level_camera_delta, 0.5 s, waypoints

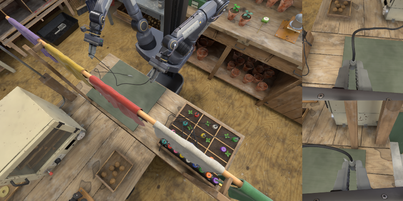R -429 724 623, -34 65 -68, -89 0 45, 11. L -33 728 432, -47 65 -60, -80 -1 61, 11. Base. Camera 1018, -5 92 38, 100 5 0

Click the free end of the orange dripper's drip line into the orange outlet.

R500500500500500500489 L505495496498498500490 B500500500
